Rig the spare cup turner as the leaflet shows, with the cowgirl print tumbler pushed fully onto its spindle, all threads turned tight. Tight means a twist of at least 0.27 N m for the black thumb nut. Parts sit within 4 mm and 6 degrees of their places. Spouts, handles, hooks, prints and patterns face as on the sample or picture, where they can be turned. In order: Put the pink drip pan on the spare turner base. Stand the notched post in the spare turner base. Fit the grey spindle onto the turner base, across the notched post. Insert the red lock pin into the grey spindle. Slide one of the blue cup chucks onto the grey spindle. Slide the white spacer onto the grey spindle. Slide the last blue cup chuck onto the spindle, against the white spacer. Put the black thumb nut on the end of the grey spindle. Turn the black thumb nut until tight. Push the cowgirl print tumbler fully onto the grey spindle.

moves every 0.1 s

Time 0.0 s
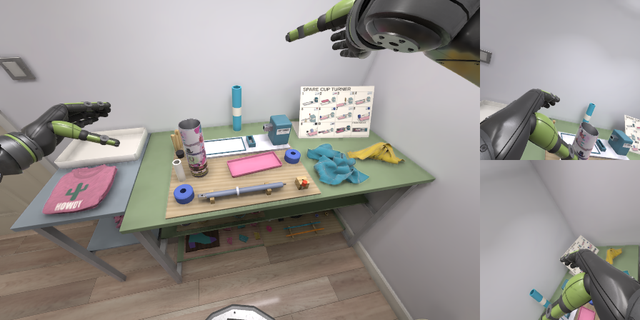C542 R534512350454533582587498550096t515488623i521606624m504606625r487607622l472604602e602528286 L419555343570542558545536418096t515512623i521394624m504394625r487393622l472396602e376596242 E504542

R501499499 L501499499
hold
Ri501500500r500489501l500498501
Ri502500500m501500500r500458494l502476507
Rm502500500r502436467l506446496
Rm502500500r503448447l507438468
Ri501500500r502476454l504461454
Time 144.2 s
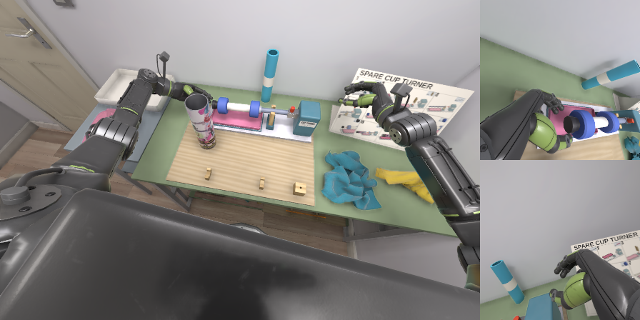C562 R584602363442555560562481576029t515525625i524568626m506569625r490541566l479539559e615592242 L464632391587534463486447416048t515484625i524422626m506421625r490460566l478461559e420591313 E514562

hold
L500499498500500500500
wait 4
L500498499
hold
L500498498
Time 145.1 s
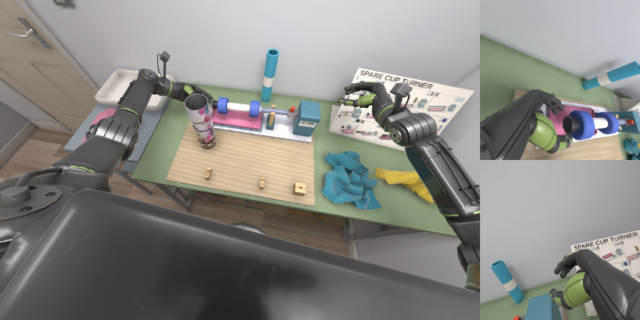C562 R584602363442555560562481576029t515525625i524568626m506569625r490541566l479539559e615592242 L464632391587534464486447417048t515484625i524422626m506421625r490460566l478461559e420591312 E514562

hold
hold
hold
L506501497
L512503494e499505496
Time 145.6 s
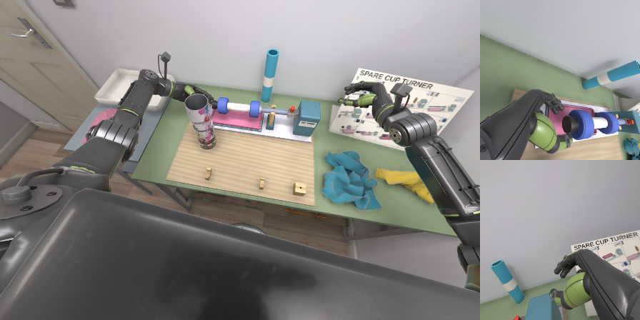C562 R584602363442555560562481576029t515525625i524568626m506569625r490541566l479539559e616592242 L465632391587534464486447416048t515484625i524422626m506421625r490460566l478461559e419592312 E514562

L515504492
L512504493
L508501496
L503500498
hold
hold
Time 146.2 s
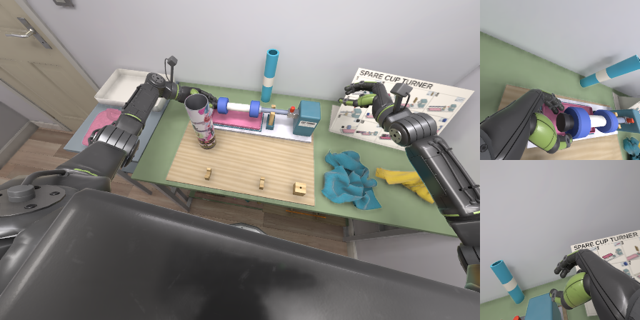C562 R584602363442555560562481576029t515525625i524568626m506569625r490541566l479539559e615592242 L470634388587534464486447416048t515484625i524422626m506421625r490460566l478461559e419595310 E514562

Lt500494500i500506500m500506500
Lt500488500i500512500m500512500
hold
Lt501489498i499505499m500504499r500500499
Lt502477493i499510497m500507497r500500497l501499498
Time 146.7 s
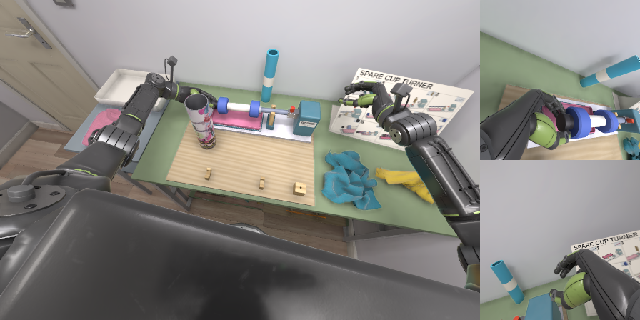C562 R584602363442555560562481576029t515525625i524568626m506569625r490541566l479539559e616592242 L470634388587534464486447417031t515476625i524429626m506430625r490460565l478461559e419595310 E514562

Lt503468488i498515495m500512495
L500499499501500500500t503471489r500500497l501499497
L499498499506500499500t503469489i498519495m500515495r500500497
L499497498512500498500t503470489i498518495r500500497l500500498
L499497499519500497500t502471490r500500497l500500498
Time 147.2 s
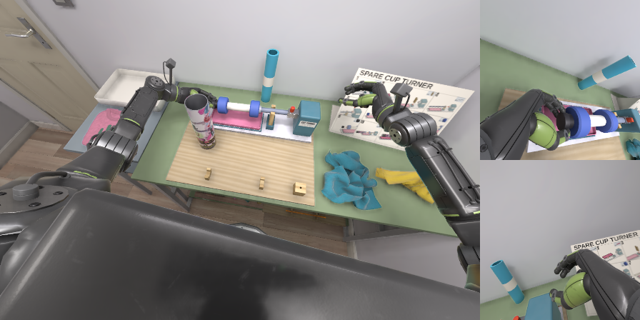C562 R584602363442555560562482576029t515525625i524568626m506569625r490541566l479539559e615592242 L470634388587537468485458411029t516475624i524430625m506431625r490460561l479460555e417597307 E514562

L500497500524500496500t502473491i497516496m499512496r500500497l500500498
L500497500526501495500t501475492i498515496m499511496l500499498
L500498500527501495500t501477493i498514496m499510496r500499497l500499498
L500498500528500495500t501479494i499513497l500499498
L500498499528500495500t501480494m500509497l500499498
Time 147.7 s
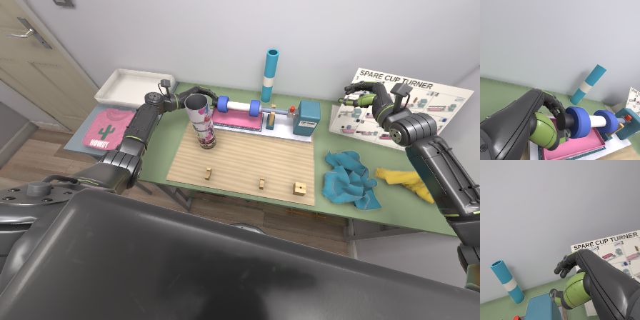C562 R584602363442555560562481576029t515525625i524568626m506569625r490541566l479539559e615592242 L470634390590541484482501402029t516475624i524430625m505431625r490459557l478459552e419606299 E514562

L499499498527500495500r499499499
L499499497526500495500t500480494i498512497
L500499497522500496500t499479494i498513497r499498499
L500499498516500497500
L500499499509500499500t499477493i499515496m500510496
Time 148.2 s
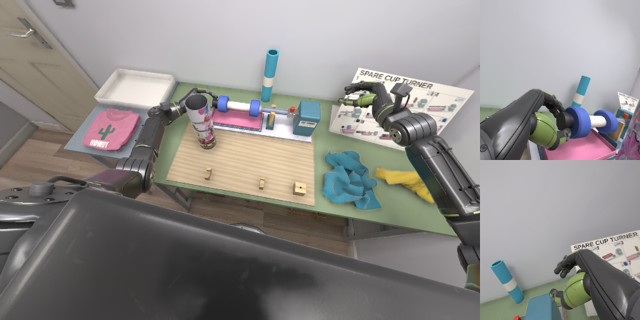C562 R584602363442555560562481576029t515525625i524568626m506569625r490541566l479539559e615592242 L470634390593536501484543411029t517475624i523429626m505431625r490457556l478458551e426610297 E514562

hold
hold
L500498498508500498500t498477493
L499499498515500497500
L499499498517500497500
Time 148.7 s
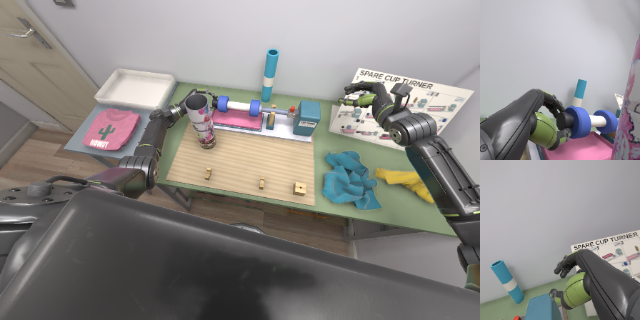C562 R584602363442555560562481576029t515525625i524568626m506569625r490541566l479539559e615592242 L470634390594534506485556418029t517475624i524429626m505431625r490457556l478458551e429610298 E514562

L500499498516500497500
L500499498511500498500
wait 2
Lt496477493m501510496
Lt497483495i499511497m501508497
Lt499494499i500504499m500503499
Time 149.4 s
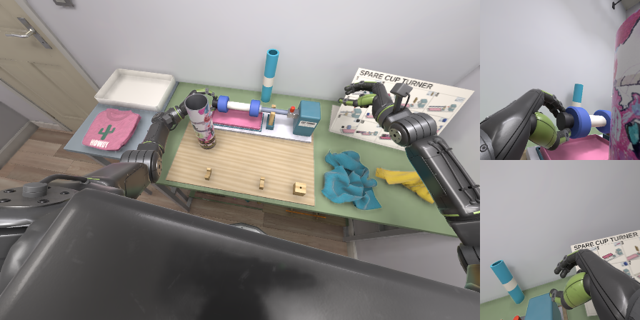C562 R584602363442555560562481576029t515525625i524568626m506569625r490541566l479539559e615592242 L470634390595531510486565426030t517475624i524429626m506431625r490457556l478458551e431608302 E514562

Lt500501500i500499500m499499500
Lt500503500i500497500m499497500
Lt500505500i500495500m500495500
Lt499509500i500492500m501491500r500502504l501502502
Lt498507500i500495500r500501504l501503503
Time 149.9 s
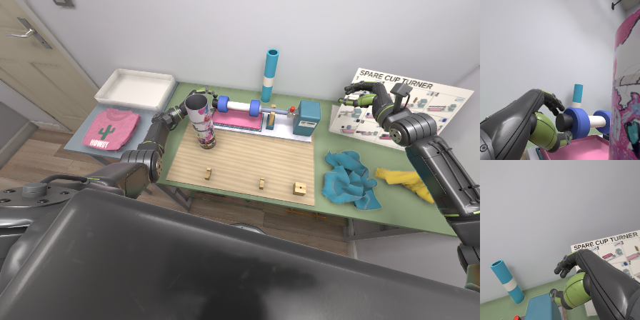C562 R584602363442555560562481576029t515525625i524568626m506569625r490541566l479539559e615592242 L470634390595531510486566426044t517482624i524422626m505423625r490458558l478459552e431608302 E514562

Lm501496500r500502507l501502506
Ll500501505
Lr500500504
L499498499499500500500r500500502l500500503
L500499499493500501500r500500502
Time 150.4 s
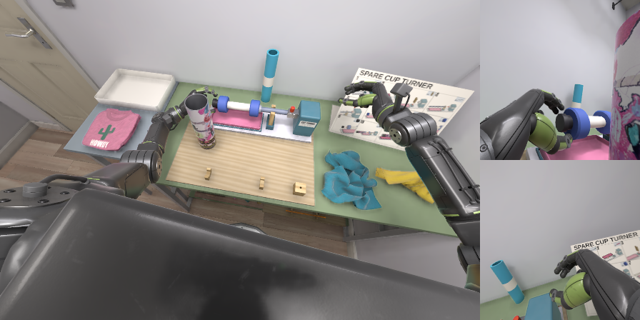C562 R584602363442555560562481576029t515525625i524568626m506569625r490541566l479539559e615592242 L470634390595531509486565425049t515485624i524421626m506421625r490459564l478461559e431608302 E514562

L500500499486500503500
L500499500476500505500r500500501e483506486
L499497501467500506500
L500497502461500506500
L500498503459500507500
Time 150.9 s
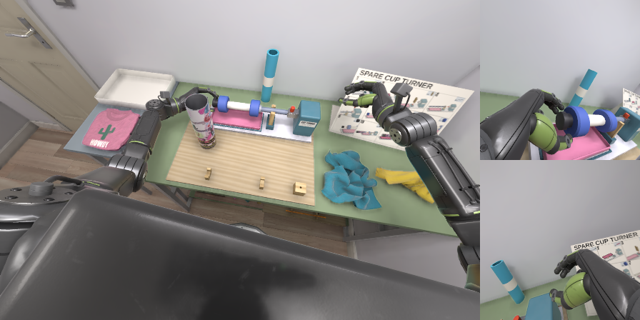C562 R584602364442555560562481576029t515525625i524568626m506569625r490541566l479539559e616592242 L471634390591540488481514403049t515485624i524421626m506421625r490459565l478461560e422608297 E514562

L500498503460500507500
L500499502463499507500
L500499501471499505500
L499498500480500503500
L499498499490500502500
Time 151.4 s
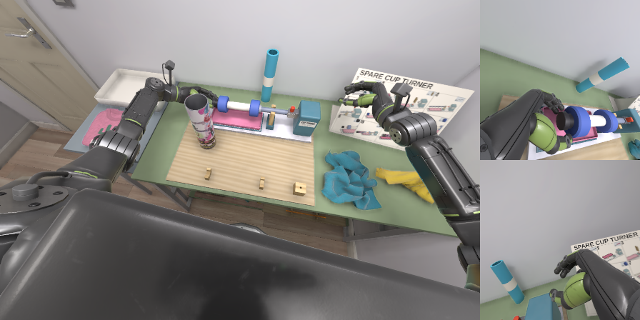C562 R584602363442555560562482576029t515525625i524568626m506569625r490541566l479539559e615592242 L470634390587537468483461410049t515485624i524421626m506421625r490459565l478461560e419597307 E514562

L500498499497500501500
hold
hold
L501499500500501500500
L501499502
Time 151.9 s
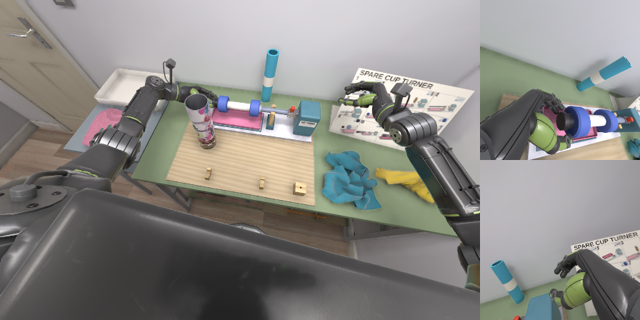C562 R584602363442555560562481576029t515525625i524568626m506569625r490541566l479539559e616592242 L470634390587537467483460410049t515485624i524421626m506421625r490459565l478461560e419596309 E514562

L501499501
hold
hold
hold
Lt500494500i500507500m500506500
Lt500488500i500512500m500512500
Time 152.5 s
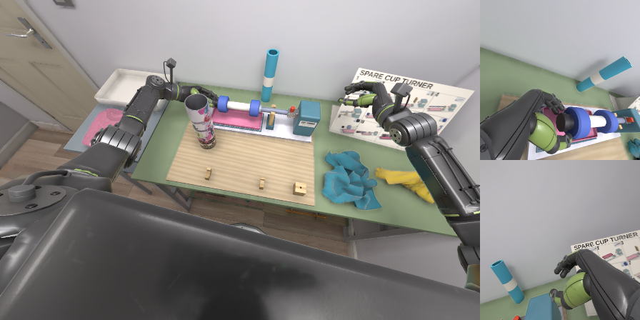C562 R584602363442555560562481576029t515525625i524568626m506569625r490541566l479539559e616592242 L470634391587537467483460410043t515483624i524425626m506424625r490459565l478461560e420596309 E514562

Lt500492500i500508500m500509500
Lt500489499i499505499m500505499l501500499
Lt502476493i498511496m500509496r500500497l501500498
Lt504462485i497519494m499516493l501500497
L500498499502500500500i498519494r500500497
